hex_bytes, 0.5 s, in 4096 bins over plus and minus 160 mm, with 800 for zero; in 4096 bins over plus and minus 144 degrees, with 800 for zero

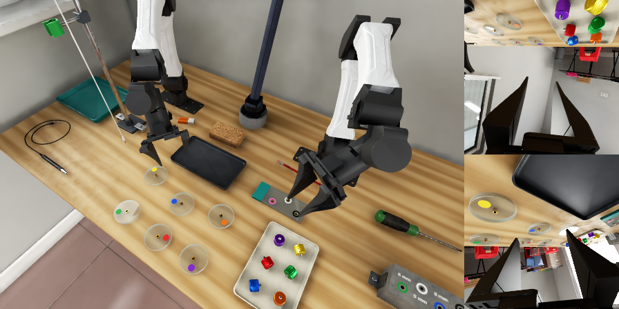R -171 560 449, 26 80 -55, 94 -9 33, 75. L 138 483 259, -80 49 -33, 38 1 -92, 42. Camera 634, 0 77 64, 100 1 0

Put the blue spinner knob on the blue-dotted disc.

5FF7D2A538977DE84100083DA70A0983B86D8606E9
